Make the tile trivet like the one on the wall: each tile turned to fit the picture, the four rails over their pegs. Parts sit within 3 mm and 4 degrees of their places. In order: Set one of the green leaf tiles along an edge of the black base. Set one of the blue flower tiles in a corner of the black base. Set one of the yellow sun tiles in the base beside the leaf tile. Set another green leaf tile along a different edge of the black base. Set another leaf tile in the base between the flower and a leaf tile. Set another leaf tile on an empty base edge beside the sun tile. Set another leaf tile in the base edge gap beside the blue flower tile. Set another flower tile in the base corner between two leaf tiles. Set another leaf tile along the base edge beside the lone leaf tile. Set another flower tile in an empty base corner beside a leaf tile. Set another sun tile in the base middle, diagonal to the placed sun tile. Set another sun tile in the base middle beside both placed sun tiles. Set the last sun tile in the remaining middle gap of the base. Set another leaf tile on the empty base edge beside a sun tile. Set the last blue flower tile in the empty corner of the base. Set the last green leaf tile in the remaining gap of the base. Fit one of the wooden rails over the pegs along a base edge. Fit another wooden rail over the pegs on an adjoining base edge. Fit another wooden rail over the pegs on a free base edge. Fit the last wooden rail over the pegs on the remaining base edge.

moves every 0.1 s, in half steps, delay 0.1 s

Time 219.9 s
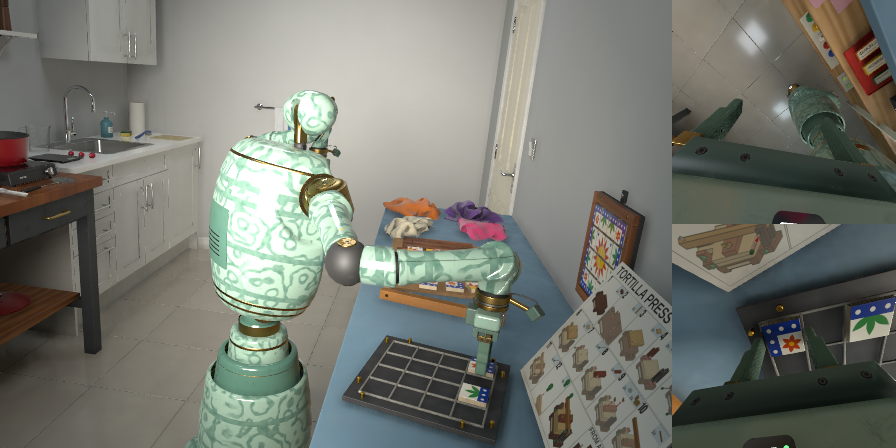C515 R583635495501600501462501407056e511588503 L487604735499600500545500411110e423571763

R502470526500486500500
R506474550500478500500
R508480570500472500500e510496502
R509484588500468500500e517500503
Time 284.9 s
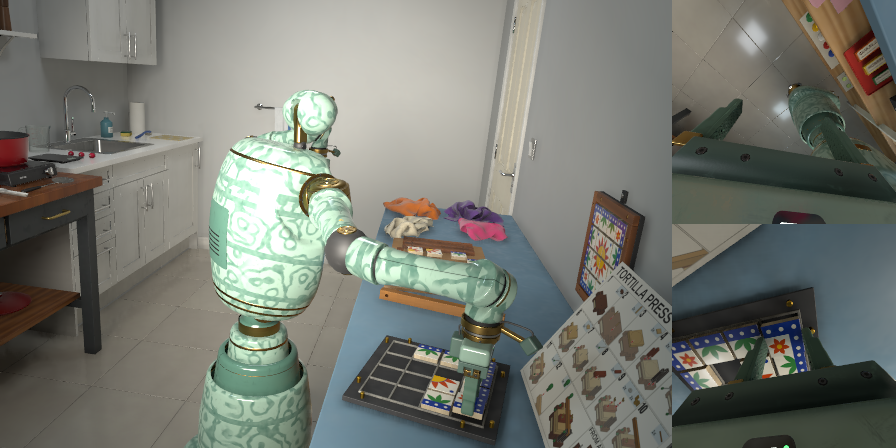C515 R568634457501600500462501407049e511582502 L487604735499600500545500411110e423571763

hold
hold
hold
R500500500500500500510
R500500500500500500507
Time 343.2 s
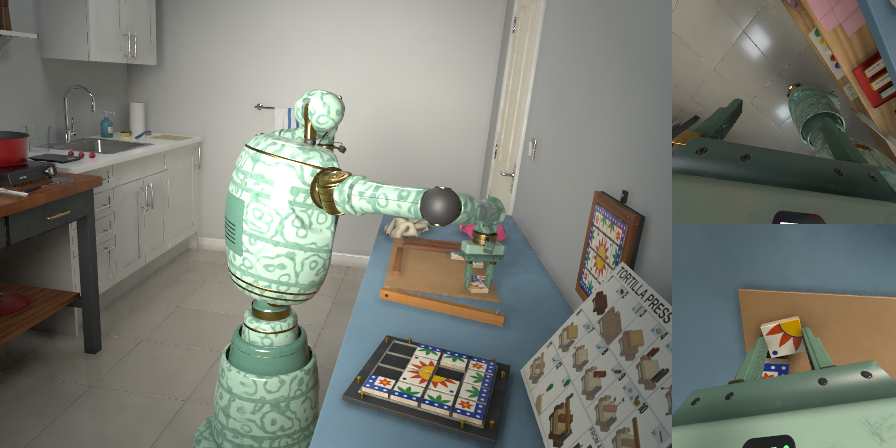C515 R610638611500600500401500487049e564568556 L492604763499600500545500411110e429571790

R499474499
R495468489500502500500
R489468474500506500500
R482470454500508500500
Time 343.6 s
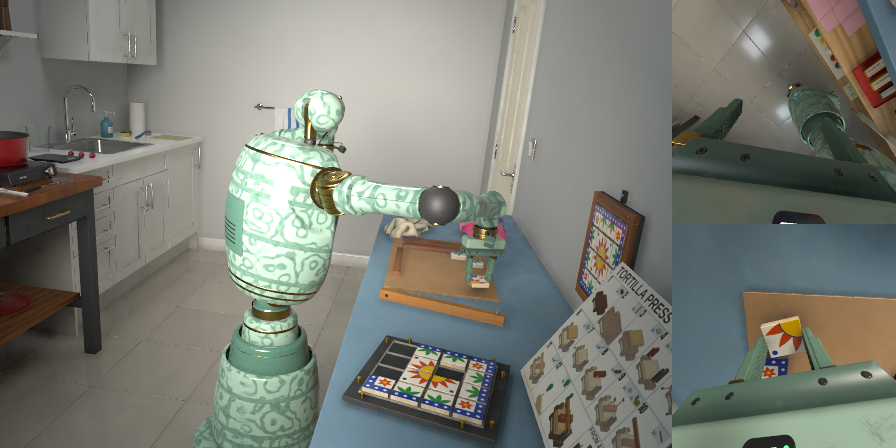C515 R609632610500600500401500489049e563568555 L492604763499600500545500411110e429571790

R475476436500510500500
R468484420500510500500
R465488407500510500500
R463492400499510501500
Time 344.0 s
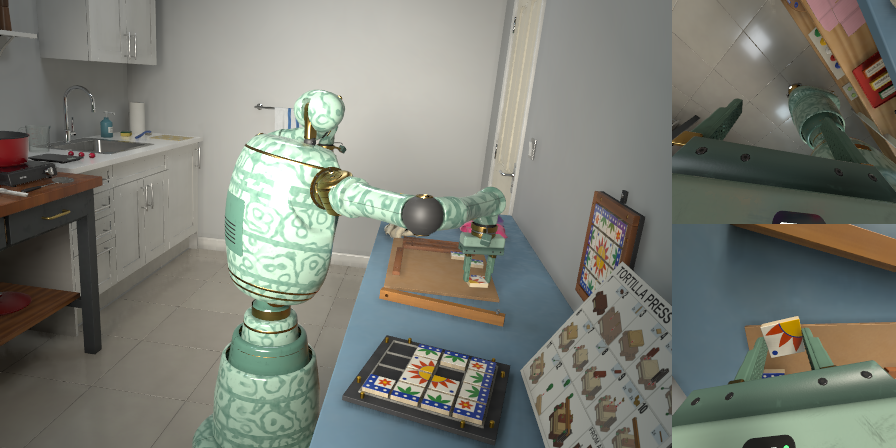C515 R603628594500600501400501496049e553572545 L492604763499600500545500411110e429571790

R463496400499512501500
R463498400497512500500e426550468
R462500398497510500500e426546474
R463500400499510501500e428536480
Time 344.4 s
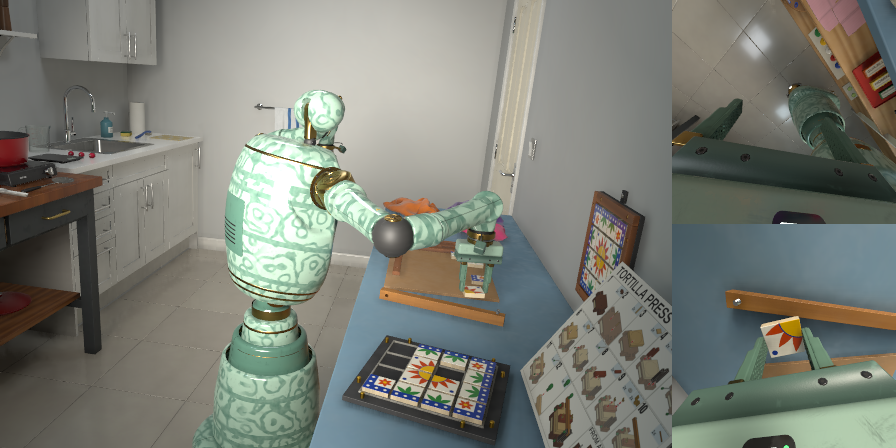C515 R595627570501600501400501505049e532585534 L492604763499600500545500411110e429571791

R463500400499510501500e433524484
R462500398499510501500e433504484
R462500398497512500500e435496487
R463498400497510500500e442488488
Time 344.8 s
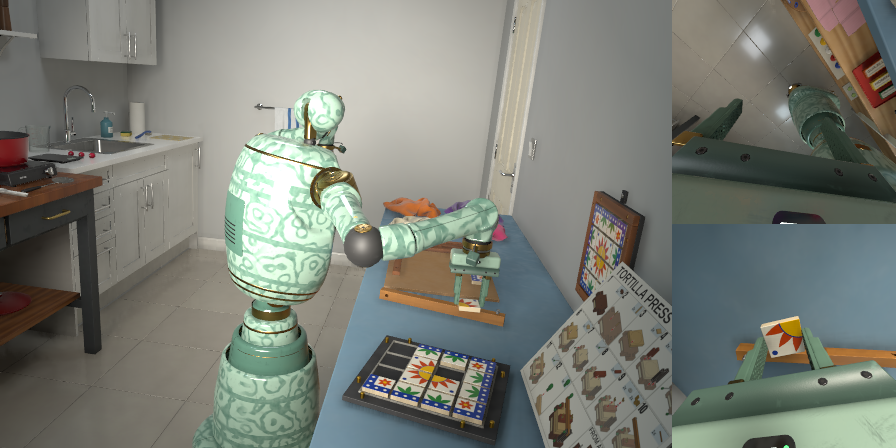C515 R588627551500600501401500512049e520588531 L492604763499600500545500411110e429571790

R465498399500510500500e448482494
R463498397500510500500
R462500398497510500500
R463500400497512500500
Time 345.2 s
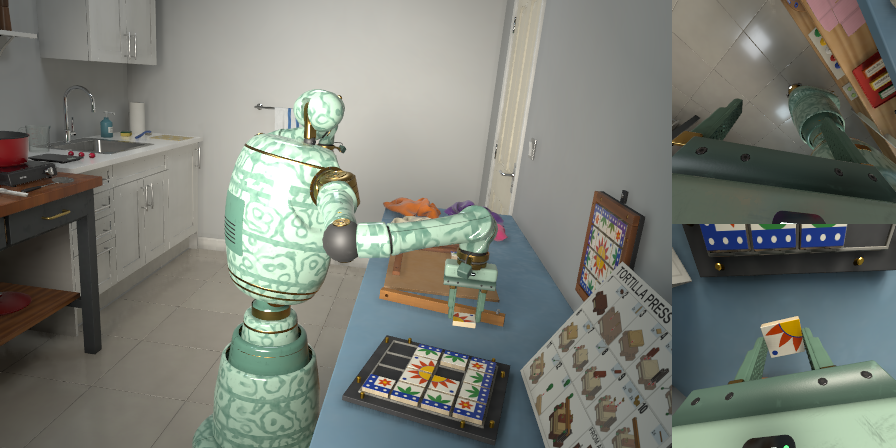C515 R579627526501600501402501521049e506585530 L492604763499600500545500411110e429570790

R463500400497512500500
R462504398499510501500e486494500
R463506400500510500500e494498500
R469510409499510499500
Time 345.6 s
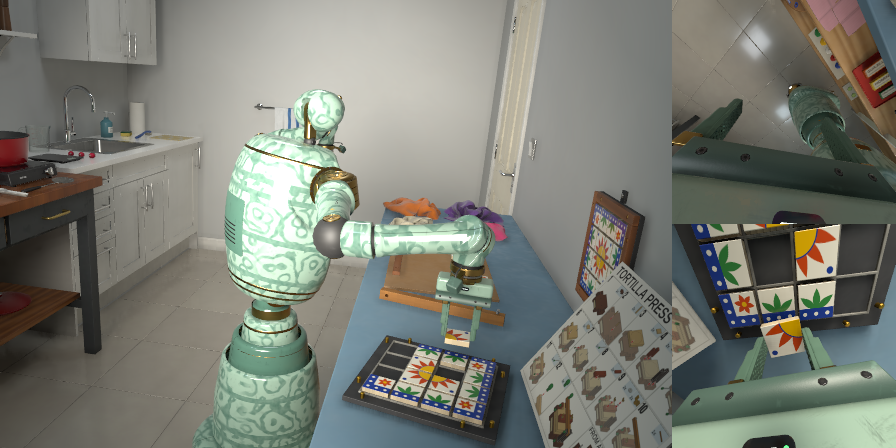C515 R571628504501600502404501529049e503583529 L492604763499600500545500411110e429571790

R473512421497510500500
R478512439497510500500
R483510453497510500500
R490508469499508501500
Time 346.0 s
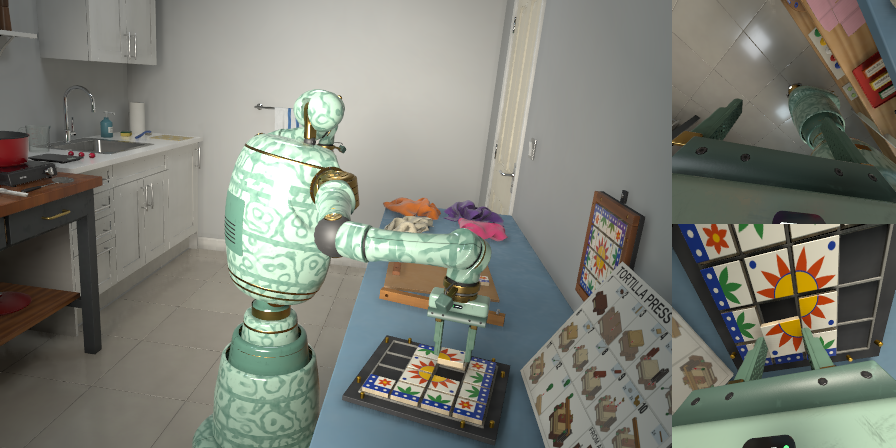C515 R566630491502600501406501535049e504583529 L492604763499600500545500411110e429570790

R493506481
R497502491
hold
R500498500
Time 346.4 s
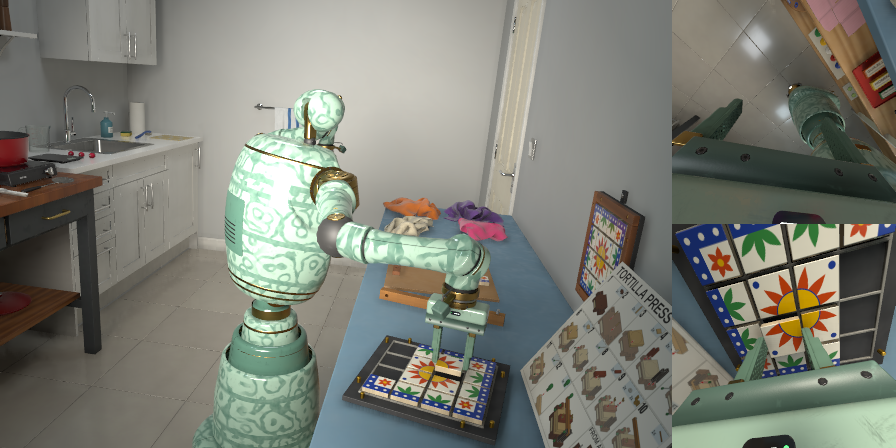C515 R565632488501600500407501538049e505582529 L492604763499600500545500411110e429570790

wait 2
R500508500501500499500
R500518500503500500500
R500516500
R501510499
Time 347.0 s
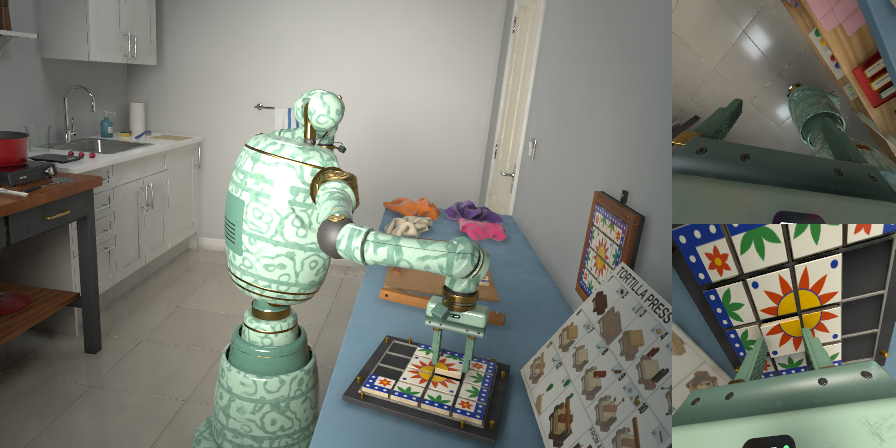C515 R565633488501600501407501538049e506583529 L492604763499600500545500411110e429570790

R500504500
hold
hold
hold
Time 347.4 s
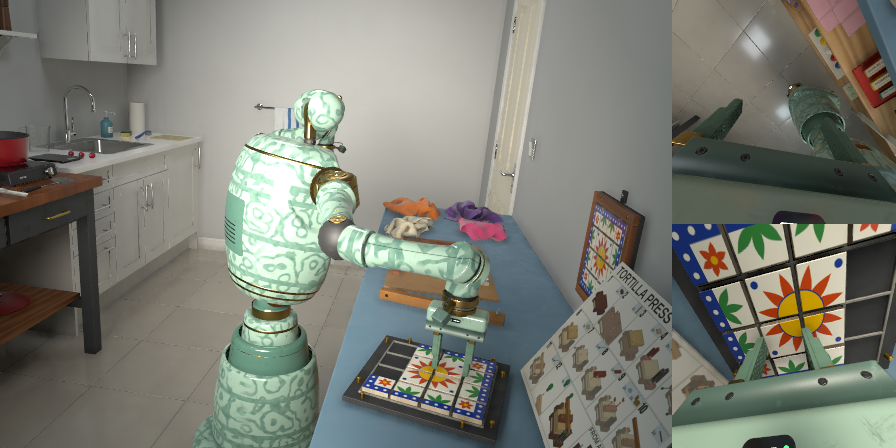C515 R565635487501600501407500538049e506584529 L492604763499600500545500411110e429570790

R500500500500500500510
R500500500500500500507
hold
hold
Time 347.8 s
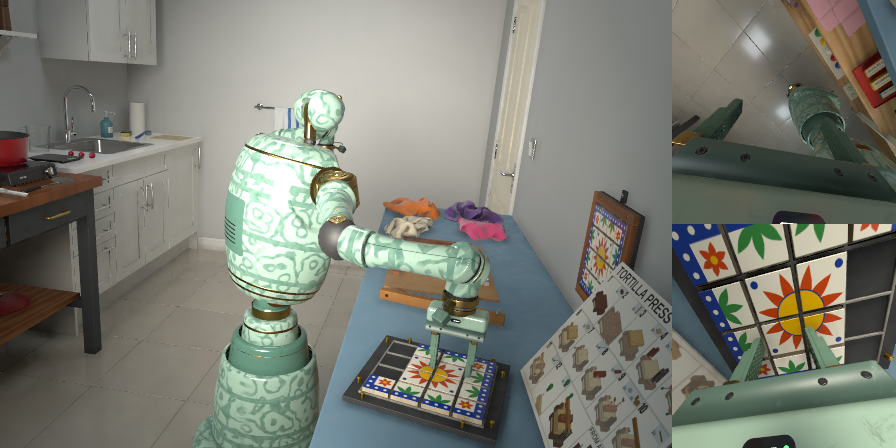C515 R565635487501600501407500538056e506584529 L492604763499600500545500411110e429570790

hold
hold
R500488500
R499476499e500494500
R499458499e500486500
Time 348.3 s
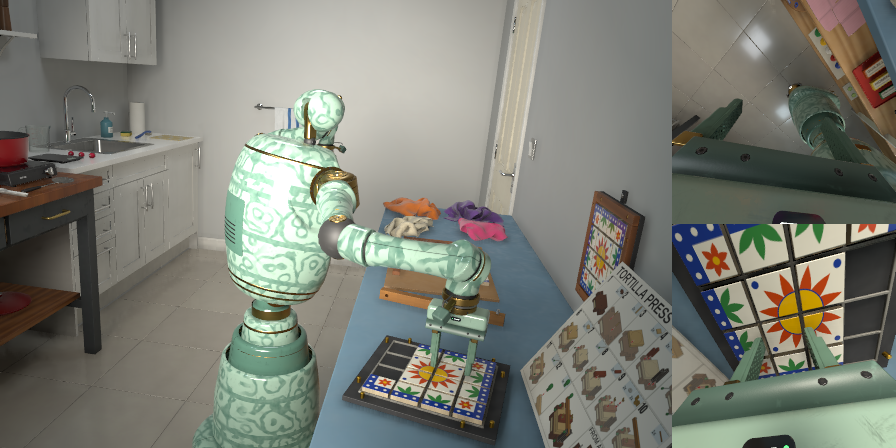C515 R565633488501600502407500538056e506583529 L492604763499600500545500411110e429570790

R499446499e501474499
R499440499e504470499
R499442499
R500458500
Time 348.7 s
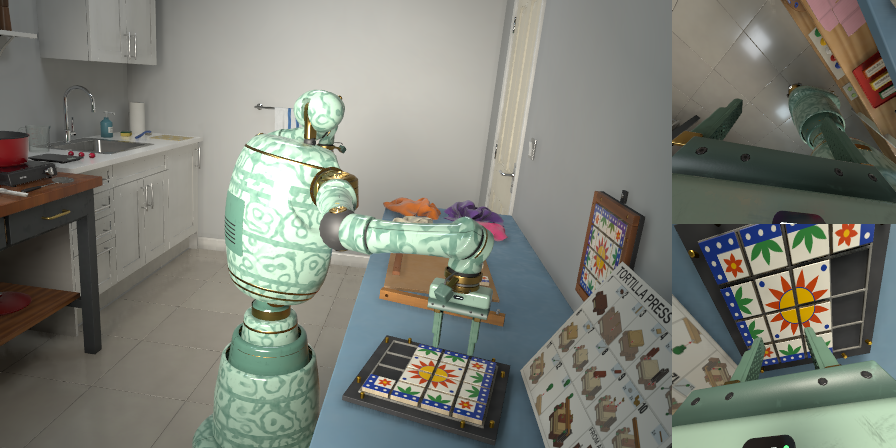C515 R565622487501600502407501538056e506578529 L492604763499600500545500411110e429571791

R500474500
R499488499
hold
hold
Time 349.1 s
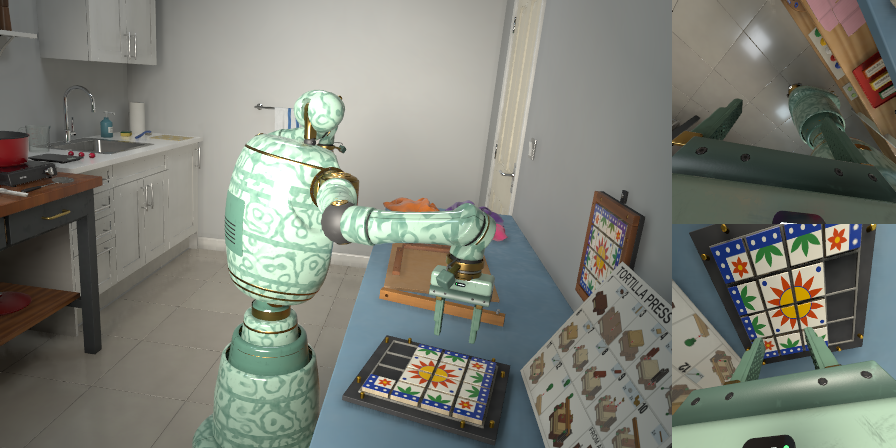C515 R565617487501600502407500537056e507575529 L492604763499600500545500411110e429571791

B501501500
B505506500
B512515500
B519524501
R501494507 B523529501
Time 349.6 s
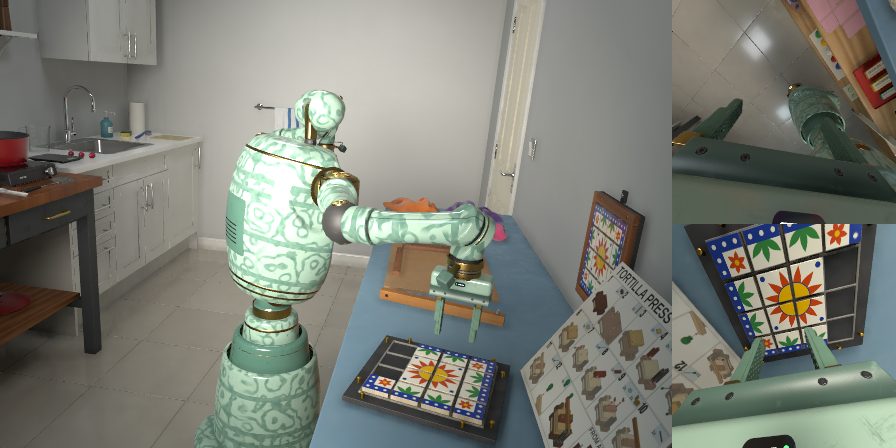C515 R566618490501600502407500538056e508575533 L493604766499600500545501411110e430571794

B523530500
B518524500
B511514500
hold
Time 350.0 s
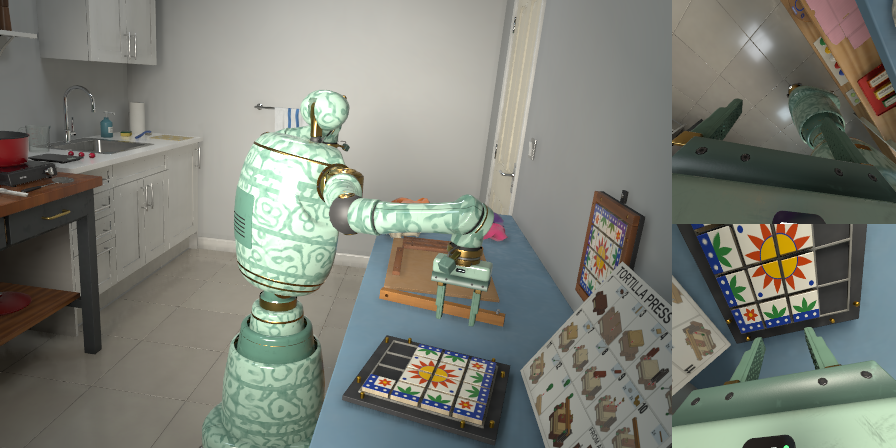C515 R570616508501600501407500537056e512575549 L496605783499600500545500411110e433571811

hold
hold
hold
hold
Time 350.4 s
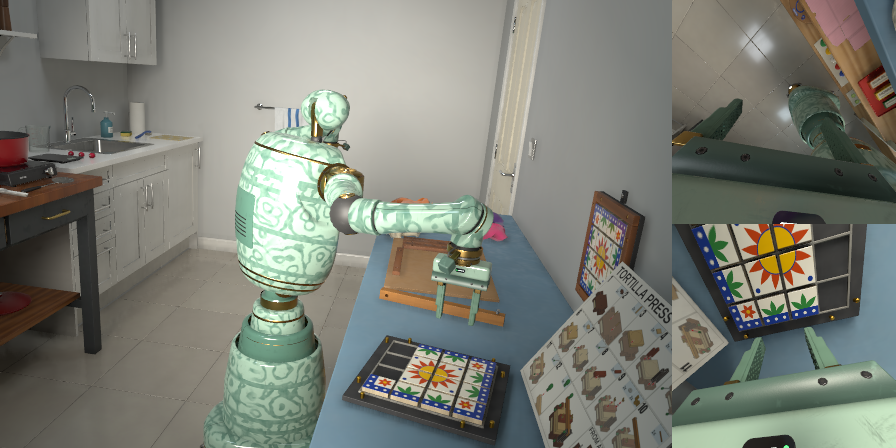C515 R569617507501600502407500537056e511575549 L496604783499600500545500411110e433571811

hold
hold
R502500511500500500510
R509500527500498500500
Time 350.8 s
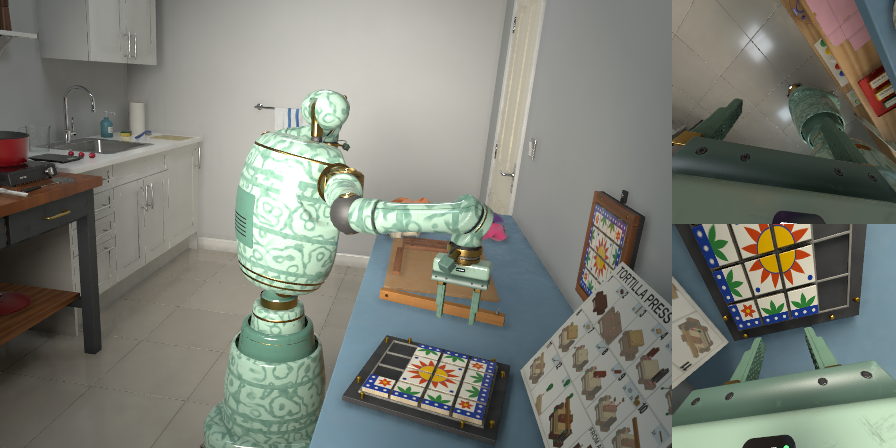C515 R570617507501600502407500537056e511575549 L496604783499600500545500411110e433571811

R516502549
R521504566500498500500
R527506581
R531506594500496500500
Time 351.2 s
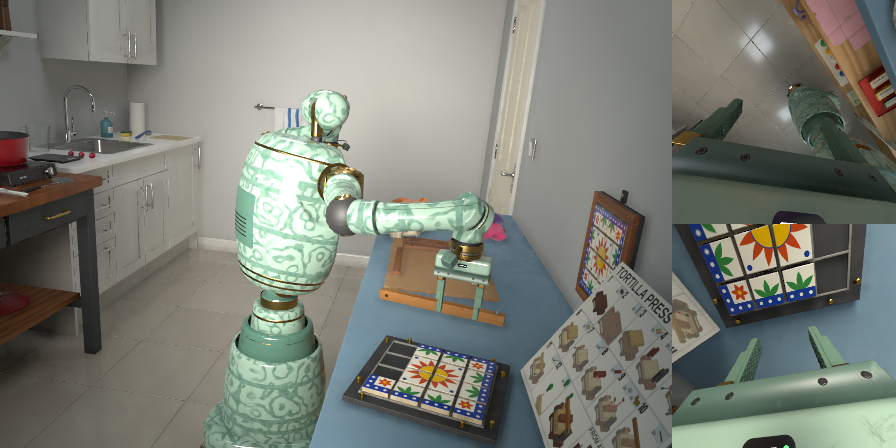C515 R573617517501600501407500536066e509576549 L496604783499600500545500411110e433571811

R534506600
R534506603
R534506603503498500500
R534506600503496500500
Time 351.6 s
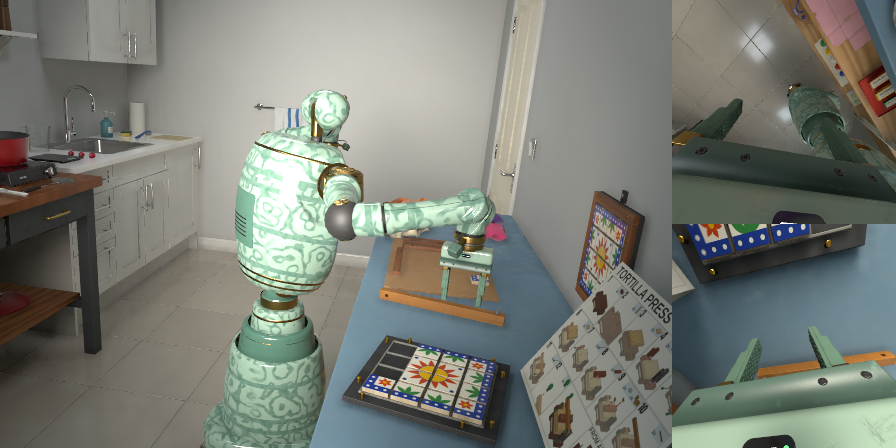C515 R580619539501600500406500535066e509579549 L496604783499600500545500411110e433571811

R534506600501496499500
R534506603501496499500
R534506603
R535506601501498501500
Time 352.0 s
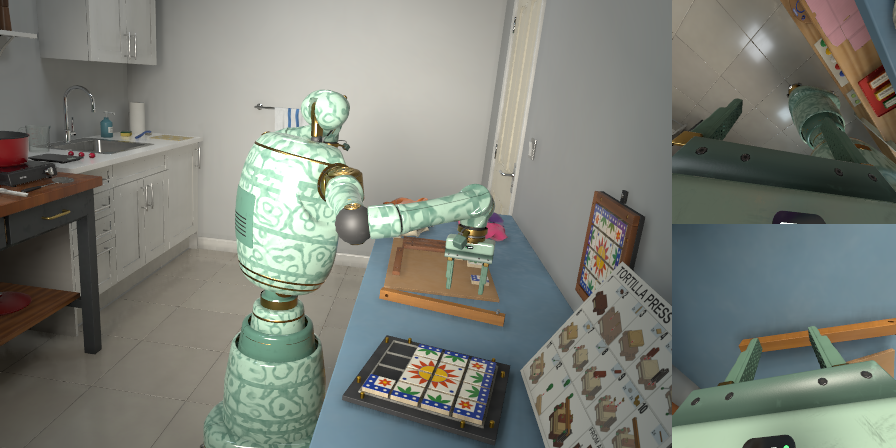C515 R587620561501600501405501532066e516581550 L496604783499600500545500411110e433571811

R534506600501496501500
R534506600
R534506600501496499500
R534506600
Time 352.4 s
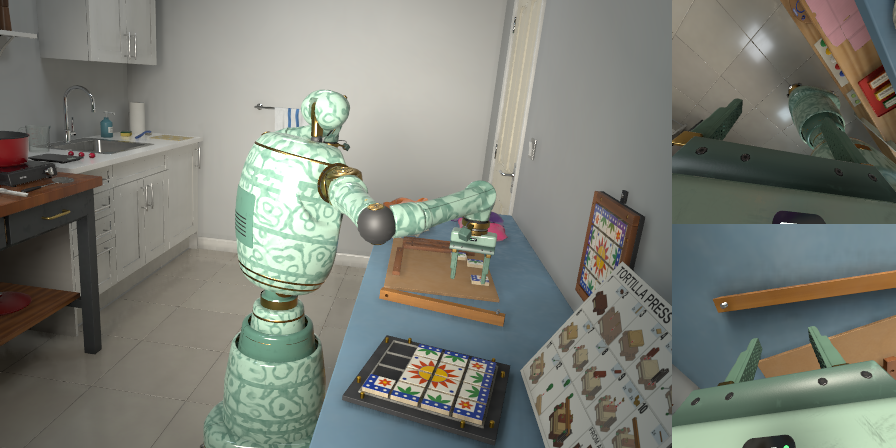C515 R595622586500600501405500530066e534580553 L496604783499600500545500411110e433571811

R534506600501498499500
R534506600500496500500
R534504600
R535506601503498500500
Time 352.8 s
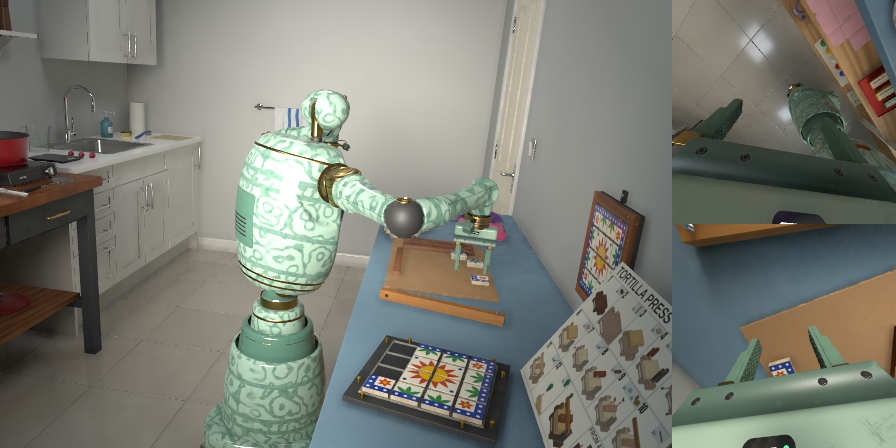C515 R603623608500600500404500527066e551575561 L496604783499600500545500411110e433571811

R535506599503496500500
R534506600e575476562
R534506600501498499500e572474570
R535506599501498499500
